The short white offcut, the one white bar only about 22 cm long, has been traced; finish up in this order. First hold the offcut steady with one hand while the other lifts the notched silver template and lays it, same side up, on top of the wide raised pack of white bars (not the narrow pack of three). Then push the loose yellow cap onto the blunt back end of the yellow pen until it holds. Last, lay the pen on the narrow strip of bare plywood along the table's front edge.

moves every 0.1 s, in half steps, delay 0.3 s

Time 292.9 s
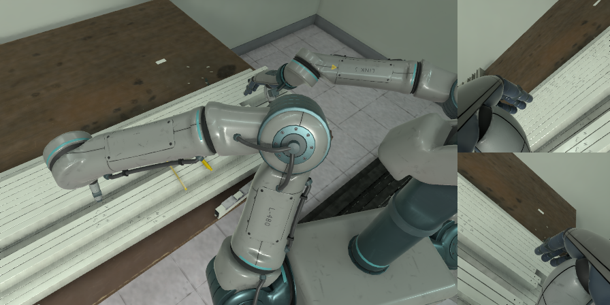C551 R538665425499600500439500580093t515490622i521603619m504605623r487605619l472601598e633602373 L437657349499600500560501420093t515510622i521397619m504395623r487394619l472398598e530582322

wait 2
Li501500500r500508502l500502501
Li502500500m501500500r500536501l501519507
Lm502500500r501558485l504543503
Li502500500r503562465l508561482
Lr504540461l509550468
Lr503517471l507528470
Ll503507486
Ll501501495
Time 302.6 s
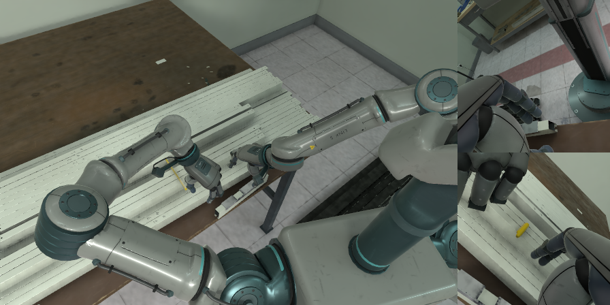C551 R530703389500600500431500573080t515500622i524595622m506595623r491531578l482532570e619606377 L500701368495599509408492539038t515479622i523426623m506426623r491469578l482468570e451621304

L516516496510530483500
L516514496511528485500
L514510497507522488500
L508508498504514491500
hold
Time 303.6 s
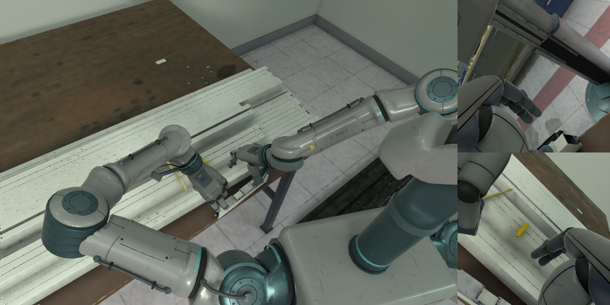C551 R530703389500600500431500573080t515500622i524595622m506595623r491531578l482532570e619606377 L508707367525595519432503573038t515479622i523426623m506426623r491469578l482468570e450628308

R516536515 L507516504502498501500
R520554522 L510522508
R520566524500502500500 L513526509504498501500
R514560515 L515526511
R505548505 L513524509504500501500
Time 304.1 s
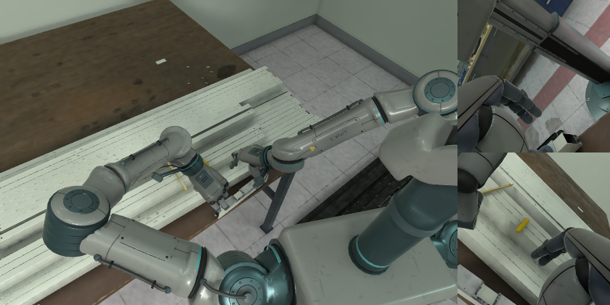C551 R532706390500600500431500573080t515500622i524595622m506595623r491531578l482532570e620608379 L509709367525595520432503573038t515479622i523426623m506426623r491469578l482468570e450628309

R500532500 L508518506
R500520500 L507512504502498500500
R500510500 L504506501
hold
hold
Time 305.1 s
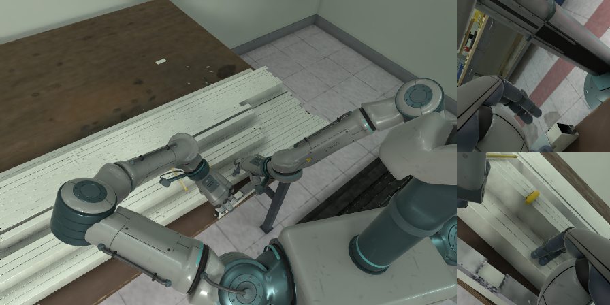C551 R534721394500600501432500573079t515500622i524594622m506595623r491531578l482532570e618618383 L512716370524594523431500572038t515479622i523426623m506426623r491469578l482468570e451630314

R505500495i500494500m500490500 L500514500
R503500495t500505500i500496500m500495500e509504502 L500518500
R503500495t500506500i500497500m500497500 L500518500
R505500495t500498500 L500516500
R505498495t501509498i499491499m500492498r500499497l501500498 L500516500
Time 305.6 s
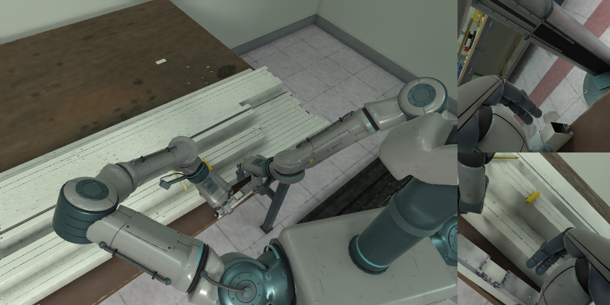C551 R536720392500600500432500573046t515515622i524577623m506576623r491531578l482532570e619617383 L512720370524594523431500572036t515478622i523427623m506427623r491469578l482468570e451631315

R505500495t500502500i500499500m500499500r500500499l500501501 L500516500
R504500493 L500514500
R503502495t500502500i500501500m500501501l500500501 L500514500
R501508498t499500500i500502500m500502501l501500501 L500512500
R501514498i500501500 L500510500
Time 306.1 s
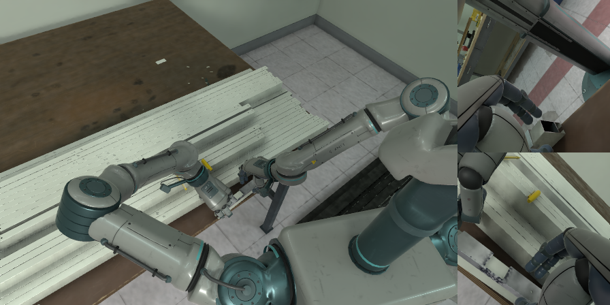C551 R537720391500600500432500573034t516522621i523571623m506571622r491531577l482532569e620617383 L512724370524594523431500572036t515478622i523427623m506427623r491469578l482468570e452632317

R500514500 L500508500
R500514500 L500506500
L500504500
hold
hold
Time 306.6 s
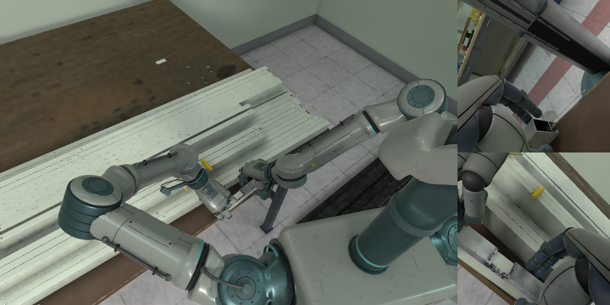C551 R537723390500600500432500573038t515521622i523574623m506574623r491531578l482532570e620618384 L512727370524594523431500572036t515478622i523427623m506427623r491469578l482468570e452634318

hold
Rt500505500i500496500m500494500 Lt500495500i500506500m500505500
hold
Ri500495500m500494500 Li500507500m500505500
Rt500504500i500495500m500494499 Lt500496500i500507500m500505500
Rt500504500i500495500m500494499 Lt500496500i500506499m500505500
Ri500495500m500494500 Lt500496500i500506499m500505500
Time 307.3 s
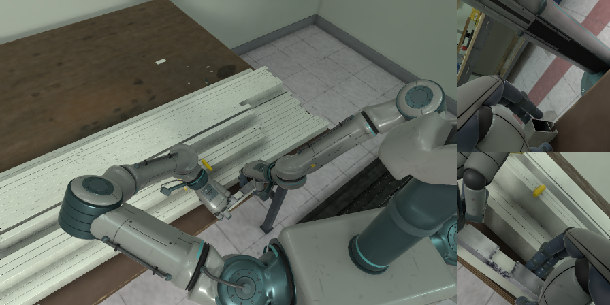C551 R537724390500600500432500573031t515524622i523571623m506570623r491531578l482532571e619619384 L512727370524594523431500572029t515475622i523431623m506430623r491469578l482468570e452634318

Rt500504500i500495500m500495500 Lt500496500i500505499m500505500
Rt500501500i500499500m500500499 Lt499496500i500501500m500505500
Rt501508497i500497499m500497498r500500498l501500499 Lt500499499i500498500m500501499
Rt502515495i499494498m500494497r500499496l501499496 Lt501492497i499501500m500503498r500500498l501500499
Rt502518494i499491498m500491497l502499496 Lt502485495i499505499m500507497r500501496l501501497
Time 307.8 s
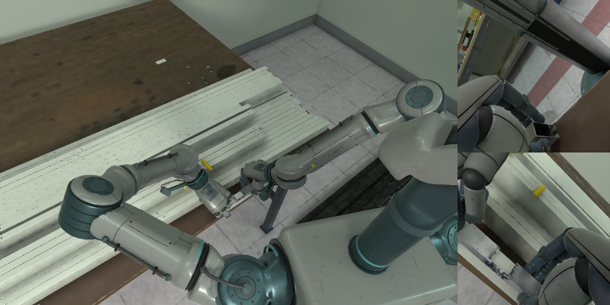C551 R537724390500600500432500573022t515528622i524565623m506564623r491531578l482532571e619619384 L512727370524594523431500572018t516470622i524438623m506436623r491469578l482468570e452634318

Rr500499496l502499496 Lt502482493i499508498m499509496l502501496
Ri499490498m499491497r500499496l502500496 Lt501484494m499510496r500501496l502501496
Rr500499496l501499496 Lt501483494i499509498m499511496r500501496l502500496
Rr500499496l501499496 Lr500501496l501501496
Rr500499496l501499496 Lt502483494r500501496l501501496
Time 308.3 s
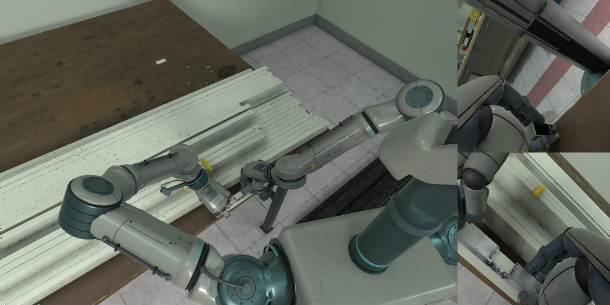C551 R537724390500600500432500573019t515530621i524565623m507563623r492530575l483531566e619619384 L512727370524594523431500572015t516468621i523439623m507437623r491469576l482469568e452634318

Lr500501496l501501496
R500494500r500499496 Li499507498r500501496
R500484500 Lr500501496l500500498
R506478507t501517494r500500496l500501499 Lr500501496
R518478516
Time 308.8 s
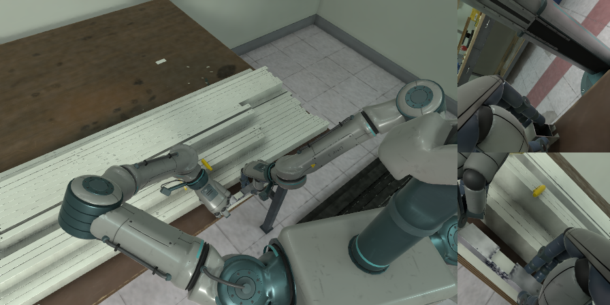C551 R537724390500600500432500573019t515530622i524564623m506563623r492529569l484530560e619619384 L512727370524594523431500572014t515468622i524440622m506438623r492471571l484470561e452634318

R530474530 Lr500500496l500499499
R537468543r500500497l500501499
R526452549
R506430550e526460473
R480430552502500501500e504466481
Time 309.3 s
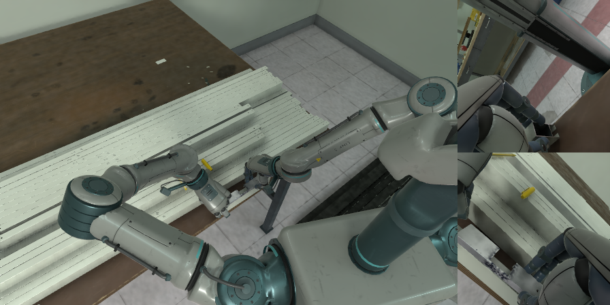C551 R541718393500600500432500573019t515530622i524564623m506563623r492529566l483530558e624615382 L512727370525594523431500572014t515468622i524440622m506438623r492472567l483470558e452634318

R457448562505502505500e476484493 Lr500499498l501500500
R441472570508504506500e457504508
R433490574508504506500e448520516
R431498572510502508500e445530519
R430500570510502508500e445536519
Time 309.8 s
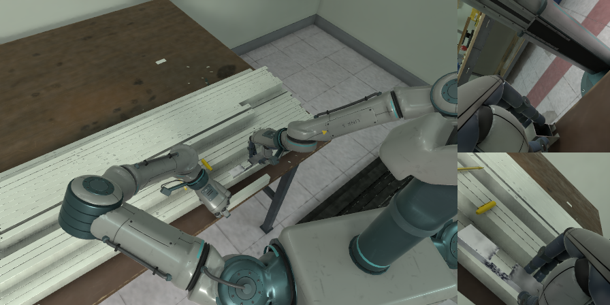C551 R539703408498600502432497574019t515530622i524564623m506563623r492529565l483531556e628607377 L512727370524594523431500572014t515468622i524440622m506438623r492472565l483469557e452634318

R428500571511504510500
R430502570511504510500
R429502573511504510500
R429500573513504509500
R432506570510504508500
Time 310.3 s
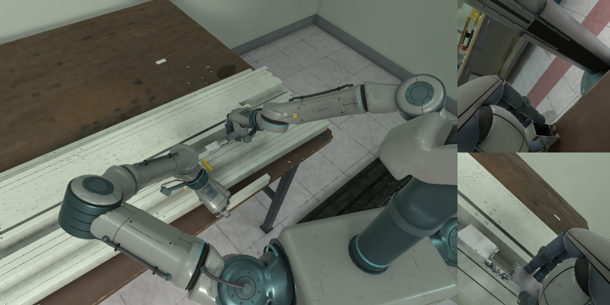C551 R521701428492599510435487575019t515530622i524564623m506563623r492529565l483531556e613614382 L512727370524594523431500572014t515468622i524440622m506438623r492471564l483469557e452634318

R440514560508504508500
R454522548508502506500
R469528534
R486524520
hold
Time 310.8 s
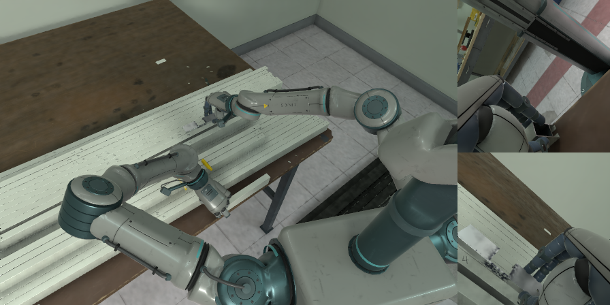C551 R503703447485597518439476576019t515530622i524564623m506563623r492529565l483531556e596628383 L512727370524594523431500572014t515468622i524440622m506438623r492471564l483469557e452634318

R499502502
R500500500
hold
R500504500 Lt501491497i499504499m500505498
R500508500 Lt501500500i501500500m500501500r500500501
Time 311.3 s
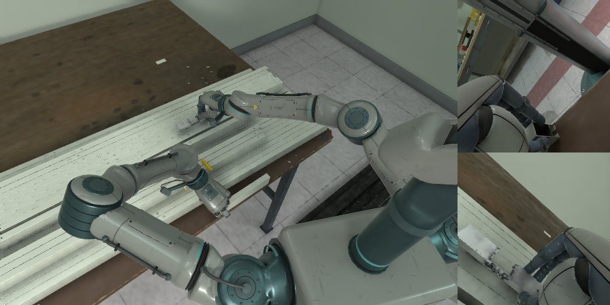C551 R498707452484597520439474575019t515530622i524564623m506563623r492529565l483531556e590636382 L512727370524594523431500572014t515468622i524440622m506438623r492471564l483469557e452634318

R498512500 Lt500502500i500498500m500498500r500500501
R498512500t503517494m500491496r500500498 Lt500504500i500496501m500495500r500500499
R498512500 Lt500509499i500488500m500489499r500500503l500500502
R500510500 Lt500509500i500489500m500490500r499499507l500500505
R500508500 Lt500505500i500492500m500494500r499499506l499499510
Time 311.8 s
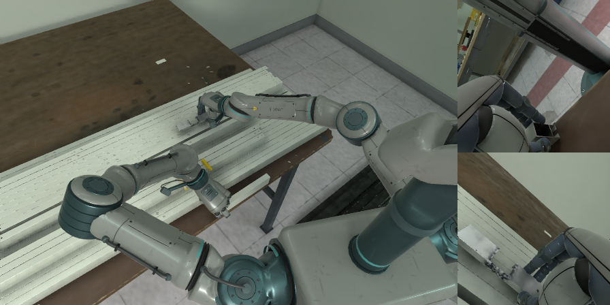C551 R498709452484597520439474575019t515530622i524564623m506563623r492529565l483531556e590637382 L512727370524594523431500572017t516470622i524439623m506437623r492471565l483469557e452634318

Ll499499507
Lr500499503
Lr500499503l500499502
Lr500499503l500499502
Lr500499503l500499502
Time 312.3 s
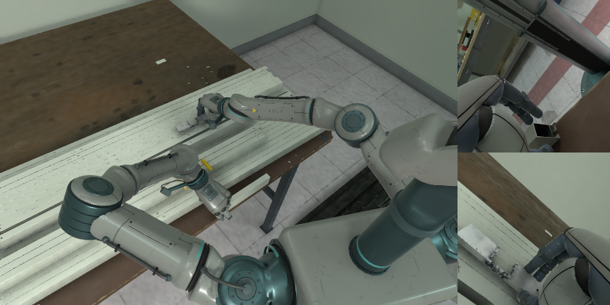C551 R498710452484596521439474575019t516530621i524564623m506563623r492529564l483531556e589638382 L512727370524594523431500572036t515479622i524427624m506427623r492470572l483469563e452634318

Rt501512496i498492498m500493497 L498496500r500499503l500499505
R500506500t500504499i499497499m500498499r500500499 L496476499
R500504500t500499500i500501500m500501500r500500501 L493454498
R500502500t500497500i501503500m500503500r499500500 L491438496
Rt500494500i500504500m500504500r500500499 L487430497
Rt500488501i500510500m500510500r500501506l500500506 L475424508
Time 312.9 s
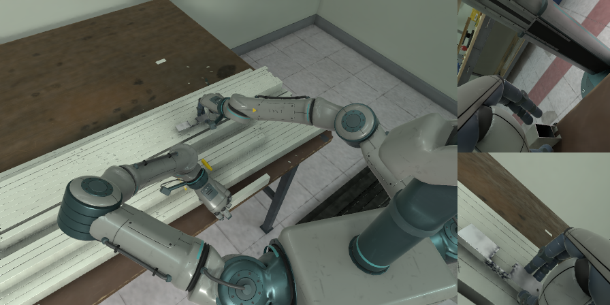C551 R498710452484597521439474575019t515530621i524565623m507564623r492529564l483531556e590638382 L512725370524594523431500572036t515478622i524427623m506427623r492468578l482468570e452633317

R498500500t499487501i500508500r500501507l500500509 L464422521
R498486500t499486501i500505500m500506500r499501505l500499508 L451428534498492500500
R500472498t499488501r499500503l500501505 L441436545494482501500
R506454492t500496501r499501503l500502504 L447460537492474500500
R511446487t500503500r500501503l500502504 L463484525490468500500
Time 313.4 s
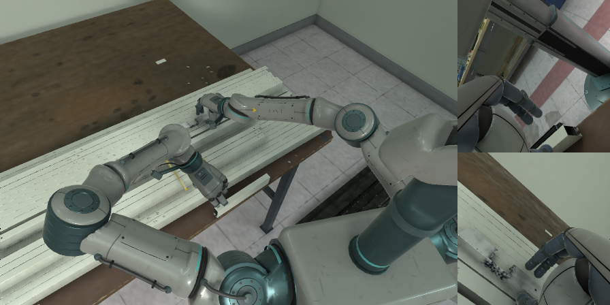C551 R498710452484597521440474575035t516524621i524575623m507574623r492529569l483531561e590638382 L507706371524594524431500572036t515478622i524427623m506427623r492468578l482468571e450627309

R511450487t500506500r500501503l500501502 L471496517490462502500
R510466489r500501503l500501502 L475502514490462502500
R505482495l500500502 L473504515490462502500
L473502515490462500500
Rr500500501l500500503 L473502515490464500500
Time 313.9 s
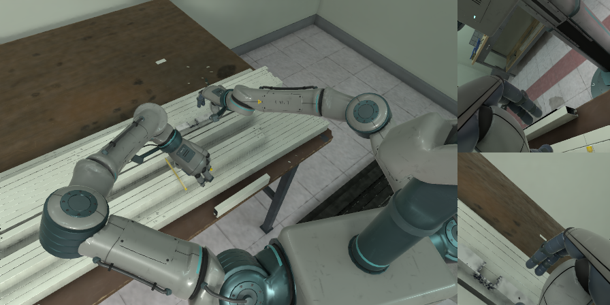C551 R500699450484596521439474575043t515517622i524576623m507575623r492531575l482532567e593629382 L494696379518596522415504552036t515478622i524427623m506427623r492468578l482468571e450625306

Rl500500501 L473502515490464502500
Rl500500501 L473502515490462502500
L475502514490462500500e497504488
L473502517490464500500e497504488
Rl501500501 L473504517490464502500
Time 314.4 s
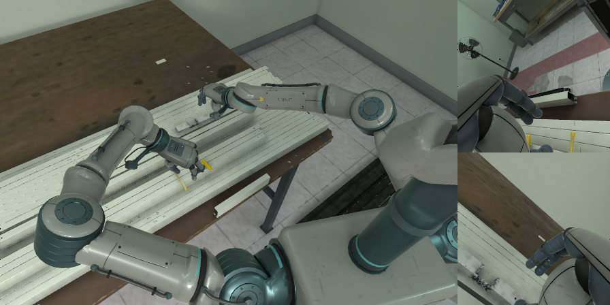C551 R500697449484597520439474575041t515520622i524576623m507575623r491531578l482532570e595627382 L487697383509598518402506519036t515478622i524427623m506427623r492468578l482468571e450625303

L473502515490462502500
L475502514490462502500
L475502514490464502500
L473502515490464500500
L473502515492464500500
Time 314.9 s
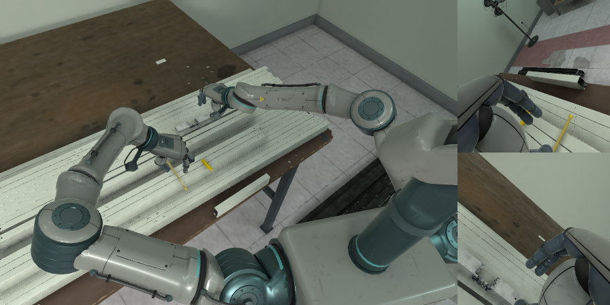C551 R500697449484597520439474575041t515520622i524576623m507575623r492531578l482532570e595627382 L479698387503599510402505483036t515478622i524427623m506427623r492468578l482468571e449626301

L475502514492468502500
L480500513494474501500
L487500507496482501500
L495502503498490500500
hold
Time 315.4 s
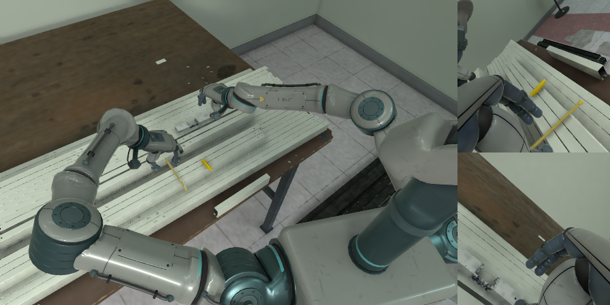C551 R500697449484597520439474575041t515520622i524576623m507575623r492531578l482532571e595627382 L472698391500600502413501451036t515478622i524427623m506427623r492468578l482468571e450623300

hold
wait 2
Lt499503501i499495500m500503499
Lt499513502i497485499m499513495
Lt500522501i495476497m499525484
Lt501524500i494475496m500532468
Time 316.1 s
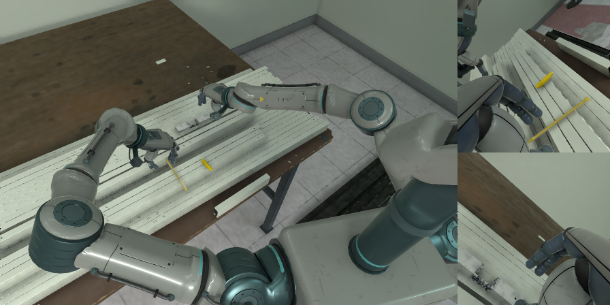C551 R500696449484597520439474575041t515520622i524576623m507575623r492531578l482532571e595627382 L470699392500600500417500444036t515478622i524427623m506427623r492468578l482468571e450622300

Lt500521498i494483496m499521474
Lm501512480
Lm501504491
Lt500502500
hold
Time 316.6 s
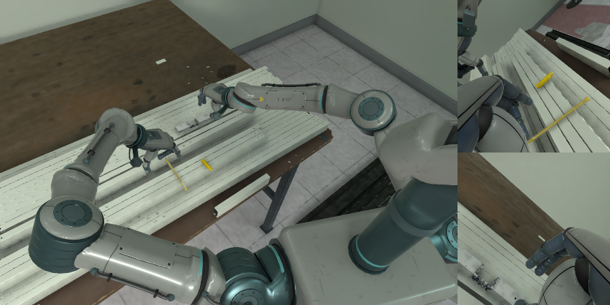C551 R500696449484597520439474575041t515520622i524576623m507575623r492531578l482532571e595627382 L470699392500600500417500444059t515504623i518399620m505460596r492468578l482468571e450622300

Rt500497501i499504500m499496499
Rt500488502i497513500m499487495
Rt500478501i494522497m499470480
Rt501476500i494523496m500467470
Rt500482498i494516495m501475471
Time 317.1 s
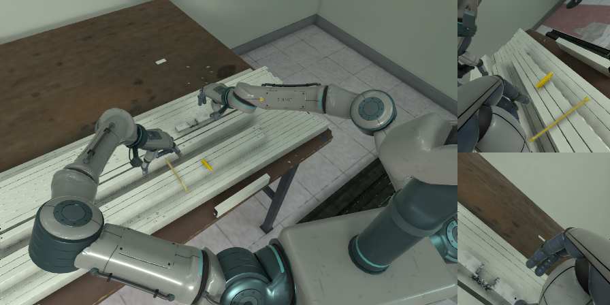C551 R500696449484597520439474575042t515518622i524578623m506574622r492531578l482532571e595627382 L470699392500600500417500444065t515510622i515397619m506464587r492468578l482468571e450622300

Rt500489498m501490485
Rt500495499m500496493
Rm500499496
Rt500506500i500495502
R491494496503494503500t500512500i500489503
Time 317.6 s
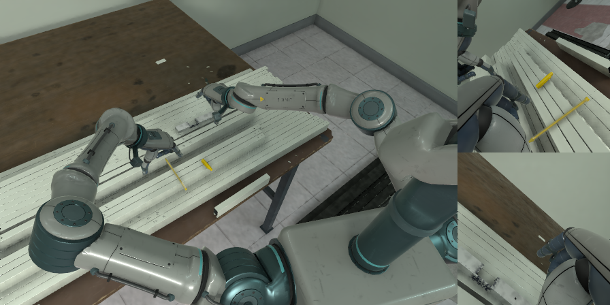C551 R500696449484597520439474575063t515492622i516603619m506538591r492531578l482532571e595627382 L470699392500600500417500444065t515510622i515397619m506464587r492468578l482468571e450622300

R482486492508486506500i500489503
R472478488510478508500t500509499i500490501
R465474484513472509500t500510492i500489491
R461474483515468511500t500511487i501487484
R461472483513466513500t500509487i501489485
R463474482513466511500t501511489i501490490
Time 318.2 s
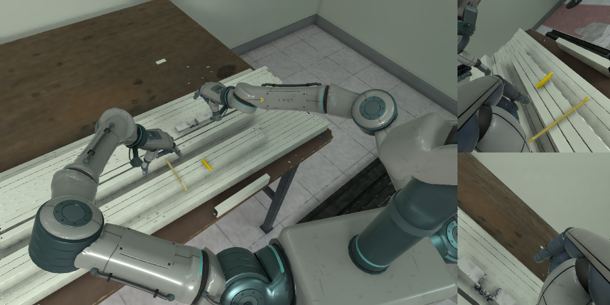C551 R496693447478595523434468568048t515502622i515592622m506537587r492531578l482532571e595626382 L470699392500600500417500444065t515510622i515397619m506464587r492468578l482468571e450622300

R464478480513466509500t502512493i501490497
R473482472510466506500t502511496i501492499
R481486463509464502500t500504499i500498499m500500499r500500499l500500499
R490496459506464499500t500503499i500498500m501500500l500501500
R496502456505462497500t500501499i501497499
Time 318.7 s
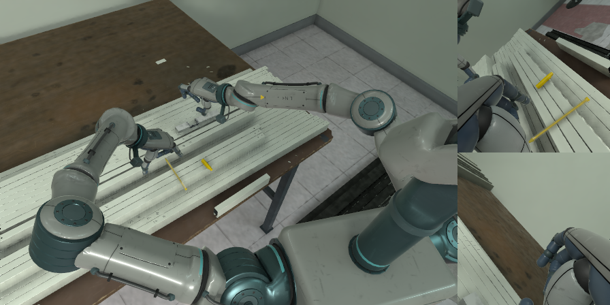C551 R486686442462589526421454540021t516519606i517575605m506537587r492531578l482532571e593626381 L470699392500600500417500444065t515510622i515397619m506464587r492468578l482468571e450622300

R496504456505462495500t500505498i501492497m500498497r500499496l501500498
R496504458502464493500t500499500i500499500m499500500r499500500l501500501
R498504455502464493500t500504499i500496499m500499498r500499498l501499499
R502504458504464491500t500499501i499503502m500501502r500500502l500500502
R513508462503464487500
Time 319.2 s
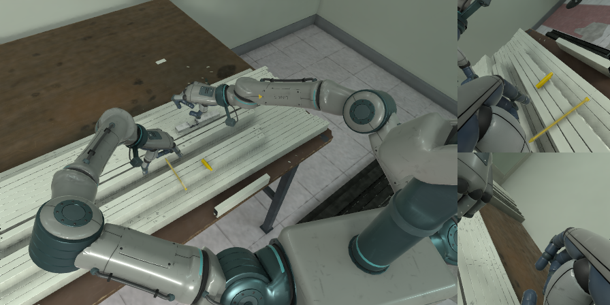C551 R482685431455588517412453507011t517526604i518568604m507536586r492531577l482532570e587620376 L470699392500600500417500444065t515510622i515397619m506464587r492468578l482468571e450622300

R523512468502466483500
R532516472501470479500
R539522474503470477500
R542522478503472477500
R544522477502472475500
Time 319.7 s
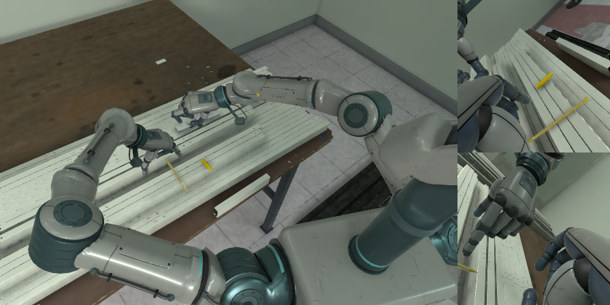C551 R485687420460592506410463476011t517527604i517569605m506536586r491531578l482532570e584620375 L470699392500600500417500444065t515510622i515397619m506464587r492468578l482468571e450622300

R544522477502472473500
R541522476502472475500e496506501
R542522478500474475500e501508504
R540520480501476477500e499508504
R531516482502480481500e499508502
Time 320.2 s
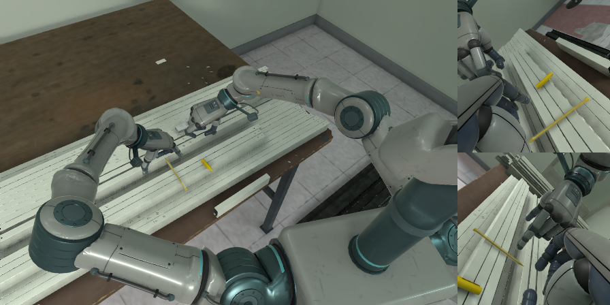C551 R497693413481598501414484451011t517526604i517569605m506536587r491531579l482532570e582620373 L470699392500600500417500444065t515510622i515397619m506464587r492468578l482468571e450622300

R520510487501486487500
R509504494
R502502500500498498500
R500500500
hold
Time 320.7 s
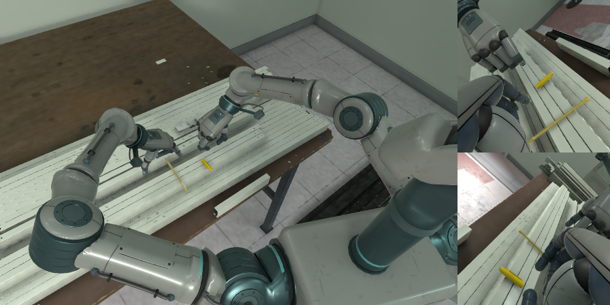C551 R506698408499600500424499435011t517526604i517569605m506536587r491531579l482532570e582621374 L470699392500600500417500444065t515510622i515397619m506464587r492468578l482468571e450622300

R498502499 Lt500494500i500505502
R488518495 Lt500488500i500511503
R479536489e490526502 Li500511503
R472554486500502500500e490542509 Lt500491499i499510500
R470562487e488554511 Lt501491493i500511490
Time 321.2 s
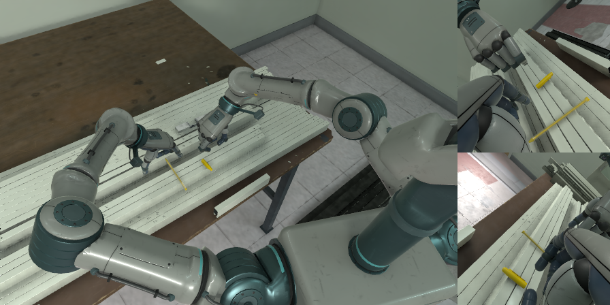C551 R506699408500600500425500434011t517526604i517569605m506536587r491531579l482532570e582622374 L470699392500600500417500444061t515507622i515399619m506464587r492468578l482468571e450622300

R481560490e491548506 Lt500489487i501513484
R493548498 Lt500491487i501511485
R500532500 Lt501489489i502510491
R500520500 Lt502488493i502510497
Lt502489495i502511499
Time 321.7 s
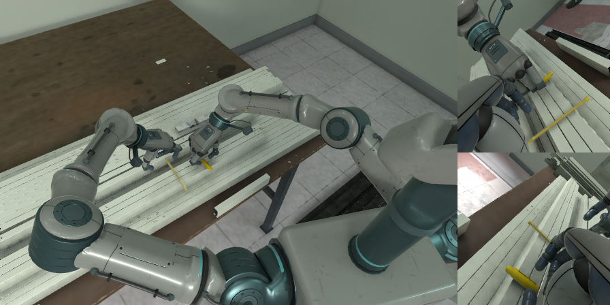C551 R501712405500600500424500435011t517526604i517569605m506536587r491531579l482532570e579633375 L470699392500600500417500444036t516491616i515417614m506464587r492468578l482468571e450622300

R502510500 Lt501490498i500505500
Ri499502502 Lt500497499i500504500
Lt500498500
Ri499503503 Lt500499500
Lt500498500
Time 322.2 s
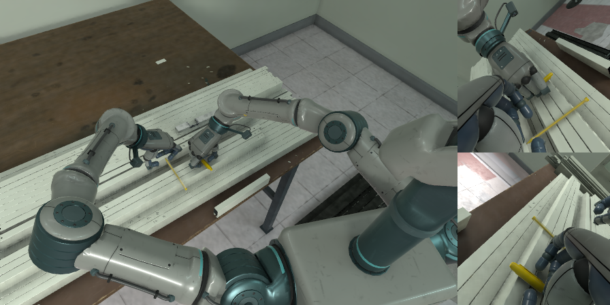C551 R500716405499600500424499435011t517526604i518568604m506536587r491531579l482532570e578636376 L470698391500600500417500444011t517474604i518432605m506464587r492468578l482468571e450622300

R502508501t500505500i500497501 Lt500499499i501504499m500500499r500501499l501500500
R502504501 Li500502499m500500499
R502502501 Lt501496499i501505498m500501498r500501497l501501498
Rt500503500i500496501 Lt500499500i499498500m500500501r499500500l500500501
Ri500496500 Lt500500501
Rt500498500i500496500
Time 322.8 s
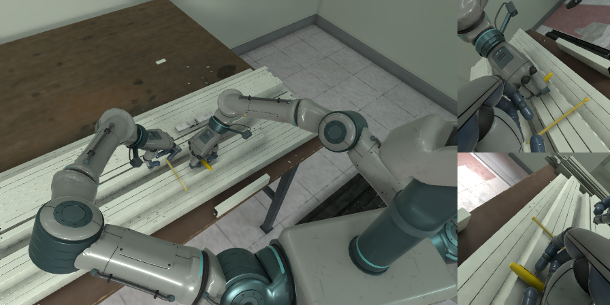C551 R500716405499600500424499435007t517529604i518566604m506536587r491531579l482532570e579636376 L470699391500600500417500444007t517472603i518435605m506464586r492469578l482468570e450622300

Rt501496500i501496500 Li500499501
Ri501496500
Rt500498500i500496500
Ri500496499
Ri501496499
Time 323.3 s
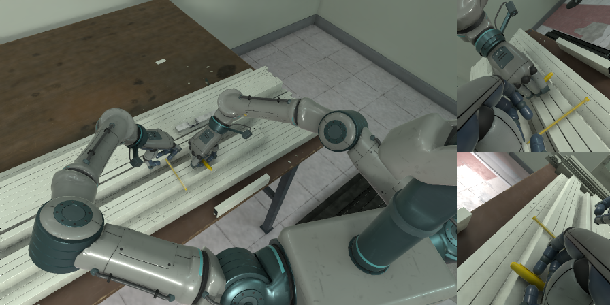C551 R500716405500600500424500435003t517531604i519561604m506536587r491531579l482532570e579636376 L470699392500600500417500444007t517471604i518434605m506464587r491469578l481468571e450622300

Rt500501499i500499499r500500499
Rt500504499i500498499m500499497r500499497l501500498
Rm500498496r500499496l502499496
R500498500i500498499m500498496r500499496
R500490500i501497498m500498496r500499496l501499496
